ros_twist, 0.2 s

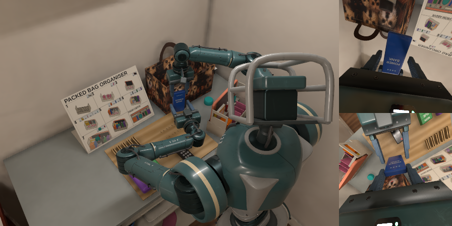R 515 -63 301, 0 1 -100, 26 97 1, 57. L 496 -56 239, 96 -27 -1, 27 96 -1, 71. Base. Camera -213 490 1102, 58 -40 -72, -56 -83 1

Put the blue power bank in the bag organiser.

right_twist: {linear: {x: 0.000, y: 0.000, z: 0.000}, angular: {x: 0.00, y: 0.00, z: 0.00}}
right_gripper: {position: 0.047}
left_twist: {linear: {x: -0.092, y: 0.038, z: -0.053}, angular: {x: 0.06, y: 0.52, z: 0.13}}
left_gripper: {position: 0.071}
cmd_vel: {linear: {x: 0.000, y: 0.000}, angular: {z: 0.00}}
